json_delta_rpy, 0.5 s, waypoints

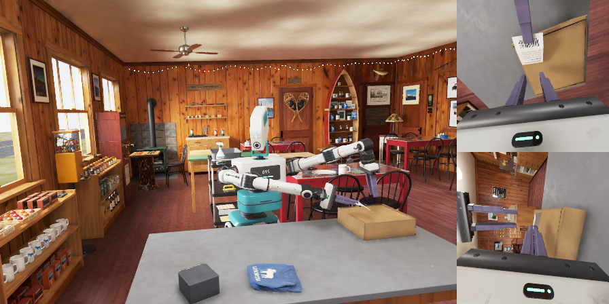R 584 296 180, 35 90 -26, -9 -25 -97, 0. L 621 382 227, 7 18 -98, -93 37 0, 36. Base. Camera 1806 -801 672, -94 32 -13, 32 95 -4

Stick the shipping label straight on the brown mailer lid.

{"right": {"position": {"x": -0.8, "y": 2.6, "z": -0.2}, "rotation": {"roll": -0.1, "pitch": 0.0, "yaw": 0.0}}, "left": {"position": {"x": -0.4, "y": 3.3, "z": -0.7}, "rotation": {"roll": -0.2, "pitch": 0.0, "yaw": 0.1}}, "base": {"forward": 20.6, "left": 1.8, "turn_left": 10.5}}
